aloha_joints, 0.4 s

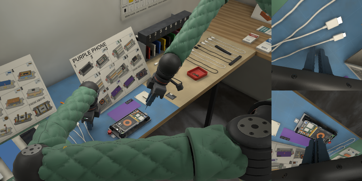R joints 113 18 -125 123 -108 41 -120, 608 105 144, 22 31 -93, -79 61 1, 9. L joints 80 54 -99 103 75 -75 95, 762 323 14, 5 5 -100, 68 -73 0, 10. Torso joints 736. Base. Camera -92 758 994, 59 -49 -64, -64 -77 0
[1.396, 0.945, -1.734, 1.803, 1.312, -1.301, 1.666, 0.09, 1.973, 0.308, -2.181, 2.143, -1.878, 0.719, -2.099, 0.08, 0.736, 0.000, 0.000, 0.000]

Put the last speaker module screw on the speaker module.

[1.395, 0.947, -1.733, 1.807, 1.310, -1.302, 1.669, 0.09, 1.973, 0.308, -2.181, 2.144, -1.879, 0.720, -2.097, 0.00, 0.736, 0.000, 0.000, 0.000]
